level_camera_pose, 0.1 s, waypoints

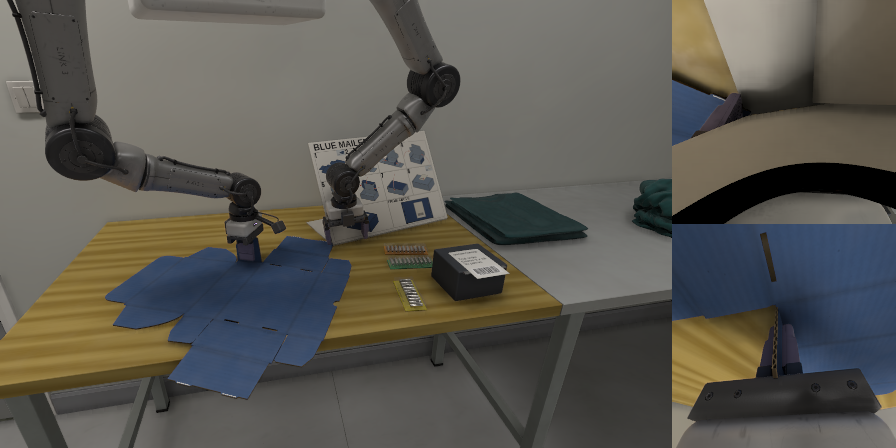R -228 452 847, 0 100 -1, -25 -1 -97, 2. L 26 454 963, 7 99 14, 98 -9 18, 94. Base. Camera 480, 0 40 92, 100 1 0
R443613462500600499475499403002 L507613491507599514598491518094 B500500500

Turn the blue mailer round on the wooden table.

R438615459493600495473493404000 L511614493506599514598492516094
